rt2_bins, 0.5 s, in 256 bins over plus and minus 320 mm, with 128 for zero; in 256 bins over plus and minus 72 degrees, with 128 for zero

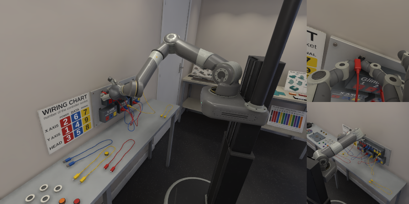R 760 23 1130, 87 -36 -34, -23 -90 37, 10, tips 0 -19 175, 30 95 176, 0 15 178, -30 94 176. Base. Camera 250 907 1523, 19 -89 -41, -97 -23 6

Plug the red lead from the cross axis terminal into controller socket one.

0 99 131 130 141 127 125 255 128 137 123 128 128 128 128 115 119 128 128 128 128 128 128
